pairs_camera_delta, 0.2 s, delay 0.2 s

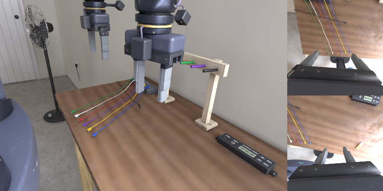R 15 -10 393, -3 89 45, 76 32 -57, 52. L -151 -146 619, -2 90 43, 52 38 -76, 110. Camera 1190, 2 -90 -43

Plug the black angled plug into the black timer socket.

R: position x=-12 y=-5 z=+95 rotation rx=+2.8 ry=-16.2 rz=-8.1 grip=-30 | L: position x=-33 y=-11 z=+20 rotation rx=+0.1 ry=-0.1 rz=+0.1
